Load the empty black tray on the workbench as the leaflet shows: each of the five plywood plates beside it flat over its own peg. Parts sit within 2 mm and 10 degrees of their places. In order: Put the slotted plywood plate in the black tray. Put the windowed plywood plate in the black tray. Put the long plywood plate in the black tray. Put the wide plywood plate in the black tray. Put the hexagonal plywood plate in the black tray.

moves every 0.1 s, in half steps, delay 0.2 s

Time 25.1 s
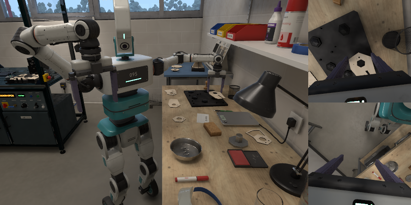C524 R445575412499600500580501561128e376519440 L617638603500600500598500481090e545573623

L500520500
L500520500
L500520500
L500520500
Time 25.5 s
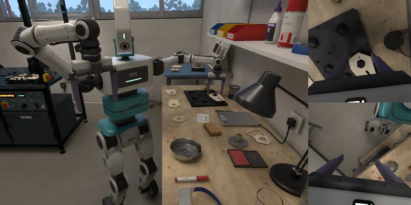C524 R445575412499600500580501561128e376519440 L617644603500600500598500481090e545573623

hold
hold
L500500500
hold
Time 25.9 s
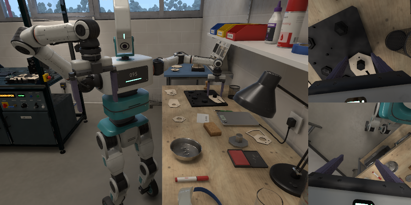C524 R445575412499600500580501561128e376519440 L618646603500600500598500481090e545573623

hold
L497500499500498500500
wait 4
L500500500500500500510
L500500500500500500509
hold
hold
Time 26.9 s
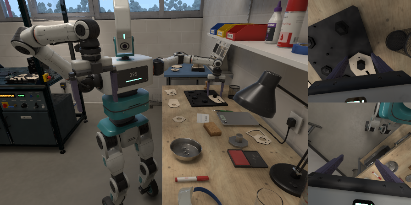C524 R445575412499600500580501561128e376519440 L617646603500600500598500482090e545573623

hold
hold
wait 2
L501474497500500500519
L502448496500498500500
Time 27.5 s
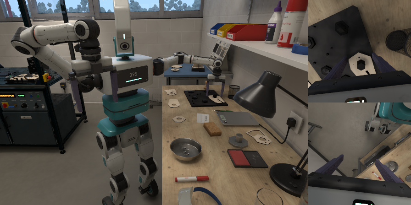C524 R445575412499600500580501561128e376519440 L617646603500600500598500482099e545573623

L510450489500492500500
L514466485500488500500
L512484488500490500500
hold
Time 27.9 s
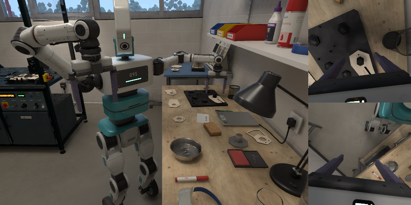C524 R445575412499600500580501561128e376519440 L618638602500600500599500484118e546573623

hold
hold
B500500499
B500500491
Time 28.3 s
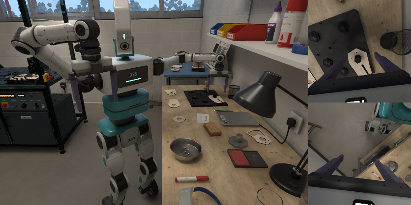C524 R445575412499600500580501561128e376519440 L620636600500600500599500489118e547572621

B500500477
R497500499 L501498497 B500500461
L500498496 B500500448
B500500439
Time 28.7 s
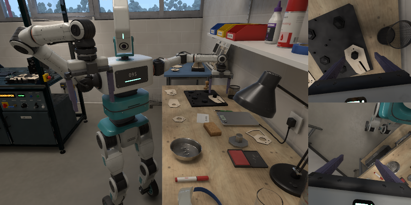C524 R437575412499600500583501555128e370519445 L624636589500600499598500482118e553572615

L501500497500502500500 B500500433
R498500501 B500500431
B500500434
B500500441
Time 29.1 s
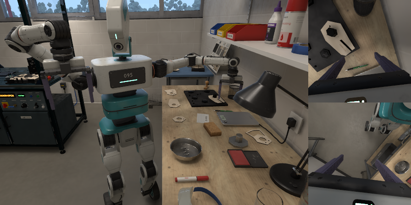C524 R413575417499600500593501538128e354519462 L631636552500600499593500462118e567572592

B500500452
L501500502 B500500465
R502500499 L499500503 B500500481
L500500504
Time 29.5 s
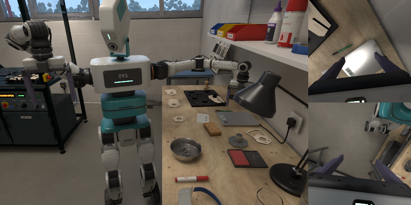C524 R397575422500600500597500524128e346519474 L632636525500600500586500450118e574572576

R504500500 L500500504500498500500
hold
hold
hold
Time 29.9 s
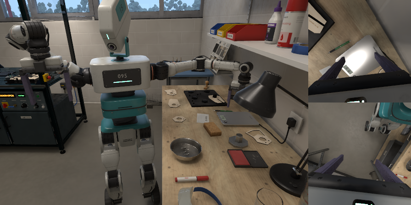C524 R396575423499600500597501523128e345519477 L632636523500600500586500449118e575572572

L503500475500490500500
L506502445500480500500
L509504410500470500500
L513504390500462500500
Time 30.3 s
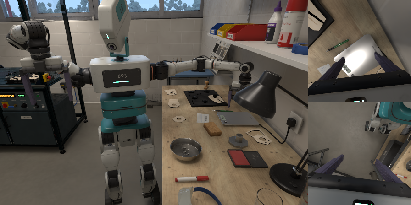C524 R395575423499600500597501522128e345519477 L633636517500600500589500455118e577572568

L513504378500456500500
L512506376502456499500
L513512382501458497500
L511518395499462498500
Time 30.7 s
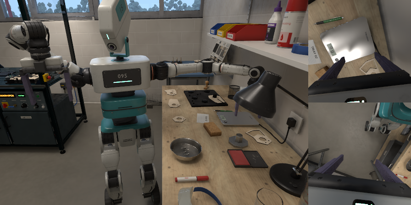C524 R396575423499600500597501522128e345519477 L636637491499600500599501485118e584574545

L508530432499476498500
L505538469499490498500
L503526493
hold
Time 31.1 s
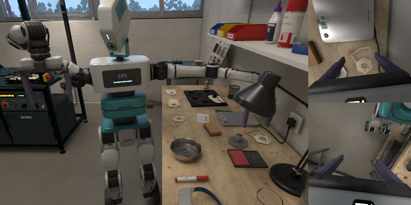C524 R395576423499600500597501522128e345519477 L637643476499600500600501505118e585577529

L501500502
hold
hold
L502518499
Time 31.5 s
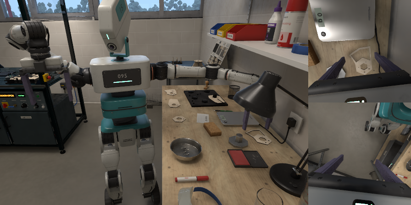C524 R395575423499600500597501522128e345519477 L637644476500600500600500504118e585577530

L503534498500502500500
L503536498
L502528499
L500514500
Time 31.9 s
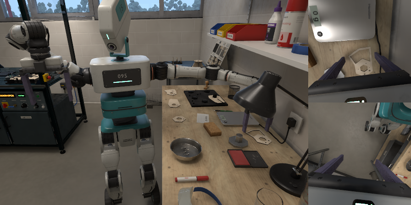C524 R396576423499600500597501522128e345519477 L638650475500600500600500504118e585578528

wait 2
L500500500500500500460
L500500500500500500460
L500500500500500500460
hold
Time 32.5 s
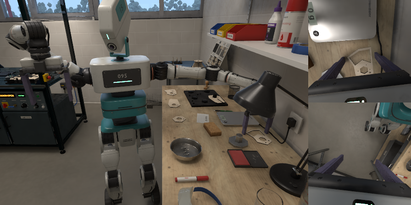C524 R395575423499600500597501522128e345519477 L638652475500600500600500504118e585579528

L500500500500500500460
L500500500500500500490
L500500500500500500490
L500500500500500500490
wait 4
L497474499
L490446499500494500500
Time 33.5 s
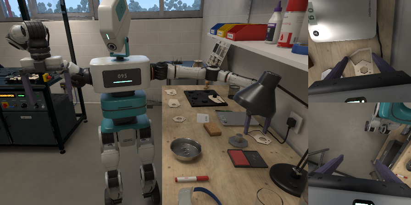C524 R395575423499600500597501522128e345519477 L638652475500600500600500504097e585579528

L470424497500480500500
L445416494500468500500
L426430493500456500500
L420454492501450502500
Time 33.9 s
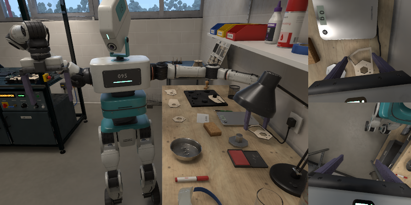C524 R396575423499600500597501522128e345518477 L633639474500600499599500514097e585575534

L436474494502460503500
L456486496501474502500
L477494497499488503500
L493500500499496503500
